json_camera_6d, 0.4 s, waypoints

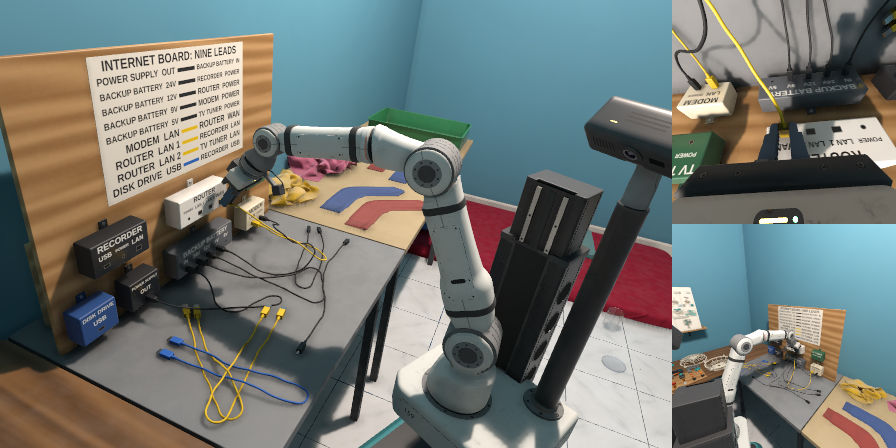R -277 -62 1147, -59 58 56, -41 39 -83, 14. Base. Camera 1457, 10 -88 -47
{"arm": {"position": [-0.277, -0.062, 1.147], "rotation": [0.694, 0.720, -0.006, -0.408, 0.387, -0.827], "gripper": 0.014}, "base": [0.000, 0.000, 0.000]}

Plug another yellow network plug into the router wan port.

{"arm": {"position": [-0.279, -0.062, 1.148], "rotation": [0.686, 0.728, 0.000, -0.408, 0.385, -0.828], "gripper": 0.029}, "base": [0.000, 0.000, 0.000]}
